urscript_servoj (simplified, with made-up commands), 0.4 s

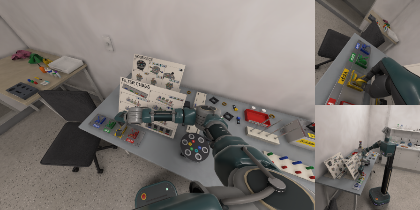R joints 54 25 -82 101 32 -51 37, 497 111 69, 6 8 -100, 69 71 10, 0, tips 16 39 124, 17 54 125, 6 45 62, -10 43 56, -22 42 51. Torso joints 823. Base. Head -14 51. Camera 128 -21 678, 61 -15 -78, -24 -97 0
servoj([0.9353, 0.4333, -1.4378, 1.7546, 0.5593, -0.8923, 0.6534])
rq_move(255)
set_thumb([0.016, 0.039, 0.124])
set_index([0.017, 0.054, 0.125])
set_middle([0.006, 0.045, 0.062])
set_ring([-0.010, 0.043, 0.056])
set_little([-0.022, 0.042, 0.051])
set_torso([0.823])
set_base([0.000, 0.000, 0.0000])
set_head([-0.2442, 0.8895])

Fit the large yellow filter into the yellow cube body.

servoj([0.9196, 0.4294, -1.4416, 1.7371, 0.5429, -0.8745, 0.6523])
set_thumb([0.018, 0.047, 0.122])
set_index([0.018, 0.045, 0.122])
set_ring([-0.010, 0.044, 0.055])
set_little([-0.021, 0.042, 0.051])
set_base([0.000, 0.000, 0.0001])
